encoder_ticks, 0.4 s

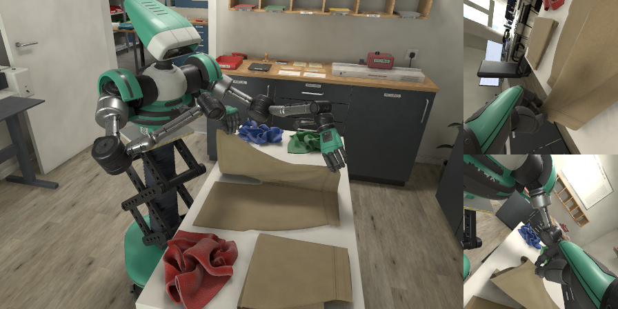R joints 74 37 -55 113 113 -71 -52, 376 36 1007, 1 35 -94, -46 83 31, 0, tips 15 48 124, 22 61 127, 3 45 124, -12 47 122, -28 49 109. L joints 68 26 -30 65 50 -71 -59, 724 243 912, 39 30 -87, -48 87 9, 0, tips 19 -46 123, 21 -62 125, 3 -47 125, -13 -51 121, -28 -52 109. Torso joints 205. Base. Camera 1165 -801 1520, -59 65 -47, 73 68 2
2895,2471,1425,3334,3339,1238,1455,0,15,48,124,22,61,127,3,45,124,-12,47,122,-28,49,109,2824,2343,1712,2786,2621,1240,1379,0,19,-46,123,21,-62,125,3,-47,125,-13,-51,121,-28,-52,109,205,0,0,2048

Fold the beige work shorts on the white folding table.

2822,2545,1471,3273,3427,1199,1310,0,16,63,118,21,47,122,4,42,123,-12,47,122,-28,49,109,2857,2286,1674,2720,2576,1270,1384,0,19,-71,108,20,-47,120,5,-39,121,-13,-50,121,-28,-53,109,205,0,0,2048
